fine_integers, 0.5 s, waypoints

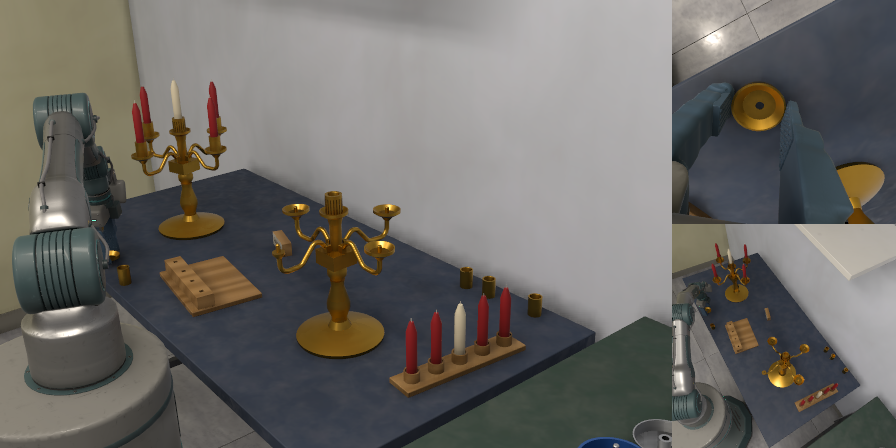R 383 668 20, 12 12 -98, 70 70 17, 54. Base. Camera -338 -1149 841, 58 72 -39, 77 -64 -5
38345,66789,2008,11705,28304,2486,5387,0,0,0

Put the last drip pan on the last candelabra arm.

38356,66802,4303,11689,28291,2515,4416,3,-17,-1
